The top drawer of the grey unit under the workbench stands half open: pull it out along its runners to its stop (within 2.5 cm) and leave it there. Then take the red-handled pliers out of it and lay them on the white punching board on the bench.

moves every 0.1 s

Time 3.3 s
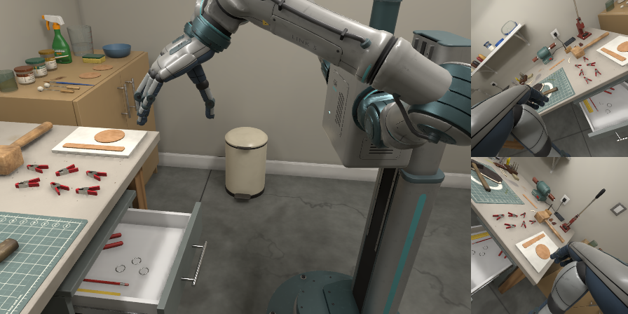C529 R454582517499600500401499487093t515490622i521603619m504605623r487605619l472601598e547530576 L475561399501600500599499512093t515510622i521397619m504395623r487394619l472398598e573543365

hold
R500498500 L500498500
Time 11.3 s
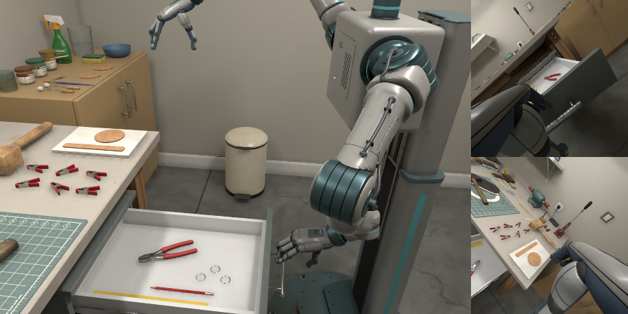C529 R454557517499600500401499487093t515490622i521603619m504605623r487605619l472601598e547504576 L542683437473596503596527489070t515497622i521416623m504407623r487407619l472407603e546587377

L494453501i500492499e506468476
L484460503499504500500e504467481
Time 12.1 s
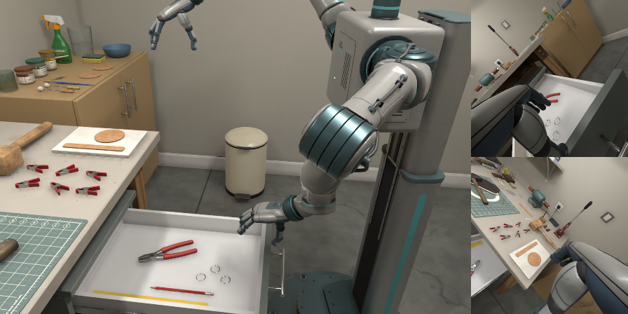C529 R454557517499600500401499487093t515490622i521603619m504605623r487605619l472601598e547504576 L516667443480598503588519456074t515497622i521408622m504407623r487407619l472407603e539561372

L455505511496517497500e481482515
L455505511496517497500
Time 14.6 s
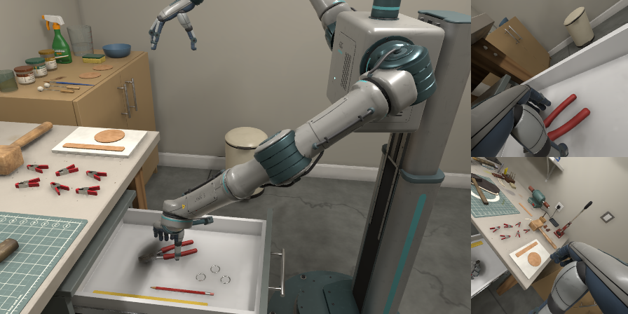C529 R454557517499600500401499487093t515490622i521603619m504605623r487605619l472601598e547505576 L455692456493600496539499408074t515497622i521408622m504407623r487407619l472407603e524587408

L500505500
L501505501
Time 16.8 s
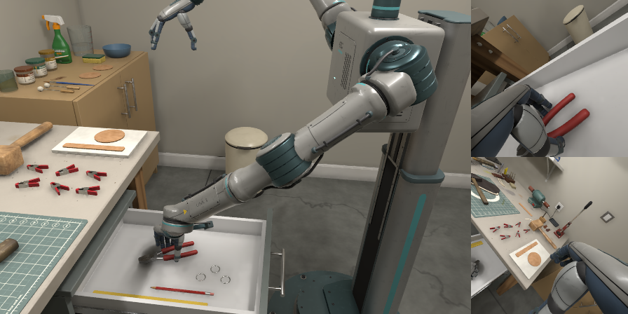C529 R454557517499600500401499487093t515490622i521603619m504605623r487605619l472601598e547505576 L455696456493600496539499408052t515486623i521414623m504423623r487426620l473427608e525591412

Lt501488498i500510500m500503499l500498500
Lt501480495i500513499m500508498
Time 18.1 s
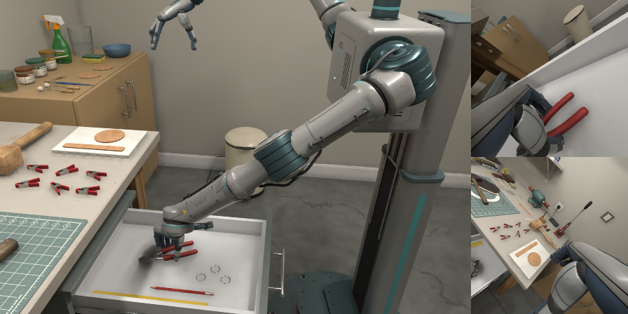C529 R454557517499600500401499487093t515490622i521603619m504605623r487605619l472601598e547505576 L455696456493600496539499408046t515484622i520422623m504424623r487425619l473428607e524590413

Le495493506
Le495493506
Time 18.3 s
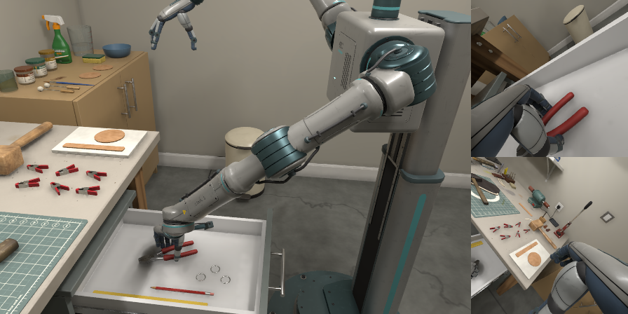C529 R454557517499600500401499487093t515490622i521603619m504605623r487605619l472601598e547505576 L455696456493600496539499408046t515484622i520422623m504424623r487425619l473428607e523588414

Le495494507
Le496494507
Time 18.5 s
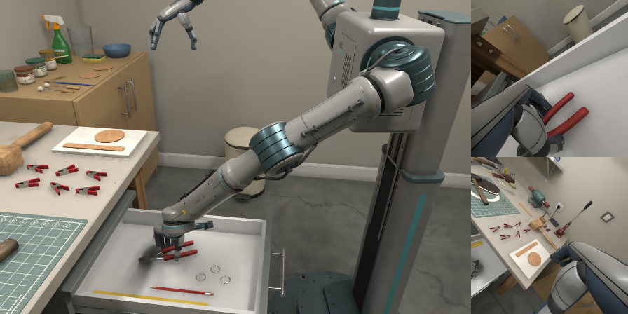C529 R454557517499600500401499487093t515490622i521603619m504605623r487605619l472601598e547505576 L455696456493600496539499408046t515484622i520422623m504424623r487425619l473428607e521587415

Le496495508
L500500501e496495508
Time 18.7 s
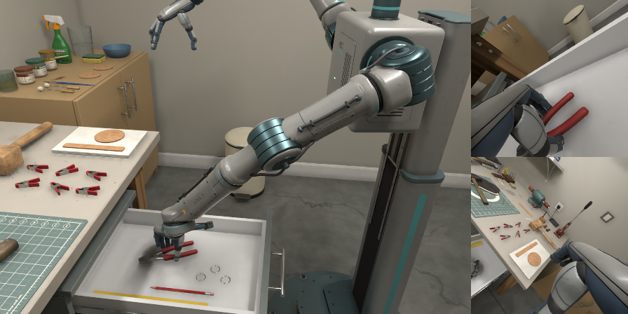C529 R454557517499600500401499487093t515490622i521603619m504605623r487605619l472601598e547505576 L455696456493600496539499408046t515484622i520422623m504424623r487425619l473428607e520585417

Le496495508
Le496495508
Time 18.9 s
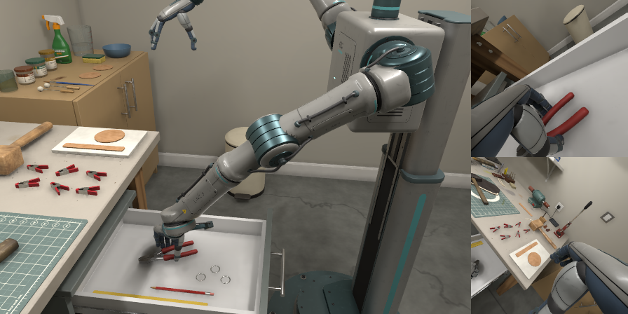C529 R454558517499600500401499487093t515490622i521603619m504605623r487605619l472601598e547505576 L455696456493600495539498408046t515484622i520422623m504424623r487426619l473428607e520584419

L500491501
L500480501
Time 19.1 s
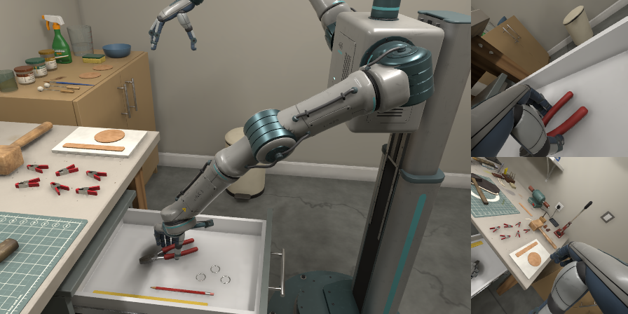C529 R454558517499600500401499487093t515490622i521603619m504605623r487605619l472601598e547505576 L455695456493600495539498408046t515484622i520422623m504424623r487426619l473428607e518582419

L498468501501497501500
L500459504502493502500
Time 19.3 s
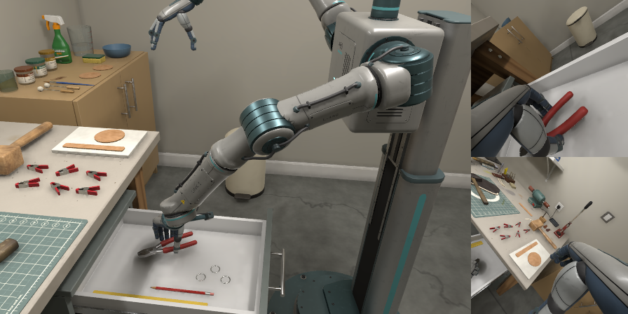C529 R454557517499600500401499487093t515490622i521603619m504605623r487605619l472601598e547505576 L455686457492600496542500409046t515484622i520422623m504424623r487426619l473428607e516574415

L501453507502489503500t499477494i501510499
L502448509502487503500
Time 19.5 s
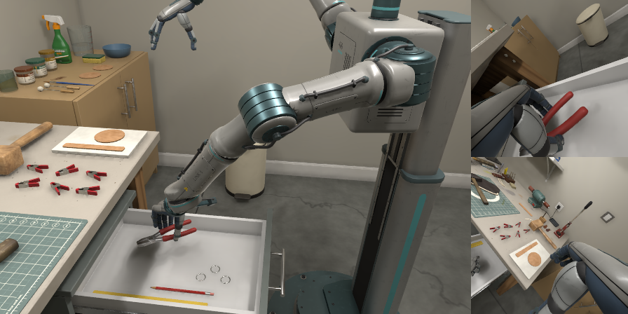C529 R454557517499600500401499487093t515490622i521603619m504605623r487605619l472601598e547505576 L455675458490599496550502414046t515484622i521422623m504424623r487426619l473428607e515565408

L502448511503487502500
L502448513503486502500
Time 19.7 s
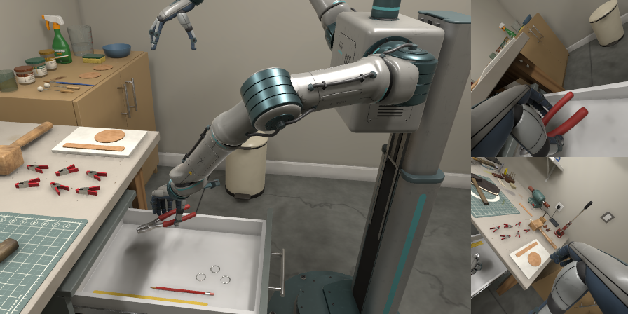C529 R454557517499600500401499487093t515490622i521603619m504605623r487605619l472601598e547505576 L455664461488599498559505419046t514484622i522423623m504424623r487426619l473428607e516556403

L502449515502486503500e507474481
L501449517502485503500e508479483
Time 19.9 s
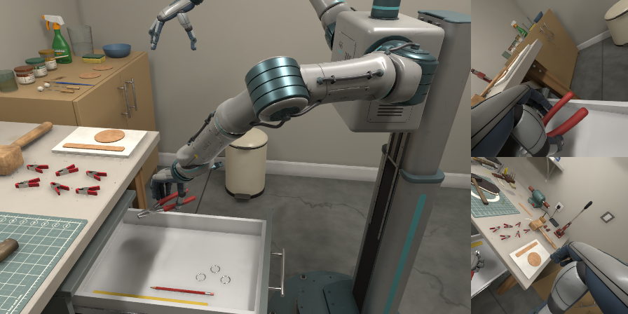C529 R454557517499600500401499487093t515490622i521603619m504605623r487605619l472601598e547505576 L456652464486599497568508427046t514484622i522423623m504424623r487426619l473428607e518550398

L501450517503486503500e506479490
L500450518503486503500
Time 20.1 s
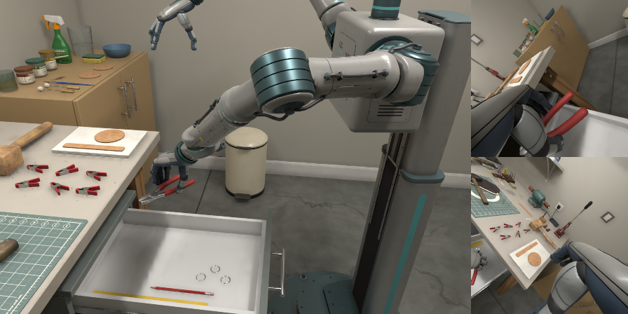C529 R454557517499600500401499487093t515490622i521603619m504605623r487605619l472601598e547505576 L455641468484599498575511435046t514484622i522423623m504424623r487426619l473428607e519545395

L500450520503485503500
L499451521502485503500
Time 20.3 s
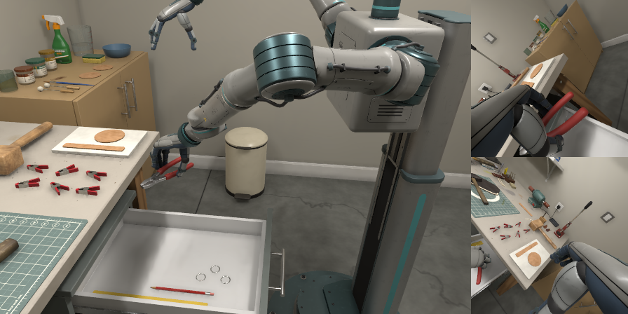C529 R454557517499600500401499487093t515490622i521603619m504605623r487605619l472601598e547505576 L455630472482598498582514444046t514484622i522423623m504424623r487426619l473428607e520540396

L494454524502485503500e498479516
L487460527503484503500
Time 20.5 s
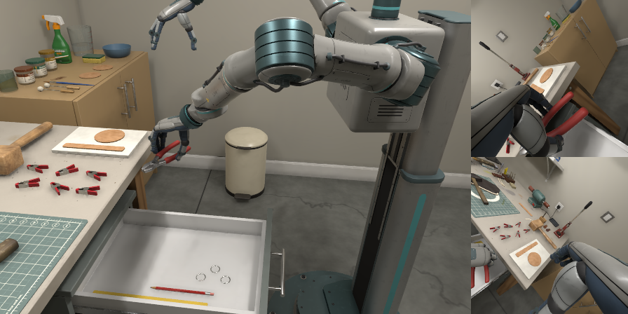C529 R454558517499600500401499487093t515490622i521603619m504605623r487605619l472601598e547505576 L453621478480598497587517455046t514484622i522423623m504424623r487426619l473428607e520535399

L478468532503485503500
L470479534502487503500t501477494i499509499
